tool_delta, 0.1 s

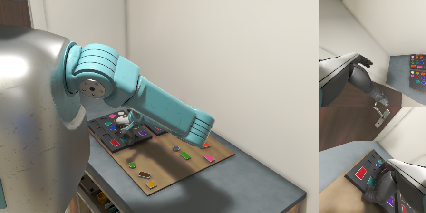R -110 808 1107, -2 100 7, -59 -6 81, 11, tips 18 28 107, 17 64 108, 7 45 63. L -315 231 1178, 0 100 0, -10 0 -99, 96, tips 15 12 123, 21 -106 124, 4 -106 125. Base. Camera 830, 1 51 86, 100 -3 0

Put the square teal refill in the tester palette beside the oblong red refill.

R500500500500500500489t500506498i501493497m500500500 L500500500
